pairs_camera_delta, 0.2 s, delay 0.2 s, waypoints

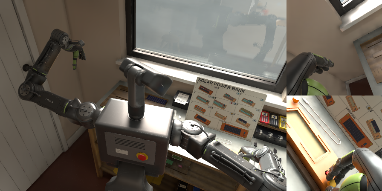R 528 354 1120, -1 78 63, 4 -63 78, 7, tips 14 36 124, 24 57 125, 6 59 125, -10 43 56, -22 42 51. L -370 -189 1215, -2 79 62, -24 60 -77, 96, tips 15 12 123, 21 -106 124, 4 -106 125, -13 -107 122, -28 -104 102. Base. Camera 1006, 3 -79 -62

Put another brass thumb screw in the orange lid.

R: position x=+0 y=+0 z=+0 rotation rx=-0.2 ry=+13.4 rz=+10.4 grip=-7 thumb thumb_x=+2 thumb_y=+8 thumb_z=-2 index index_x=-1 index_y=-3 index_z=-1 middle middle_x=+0 middle_y=-6 middle_z=-3 ring ring_x=+0 ring_y=+0 ring_z=+0 little little_x=+0 little_y=+0 little_z=+0 | L: position x=+1 y=+0 z=+0 rotation rx=+0.0 ry=+0.0 rz=+0.1 | base forward=+0 left=+0 turn_left=+0.0
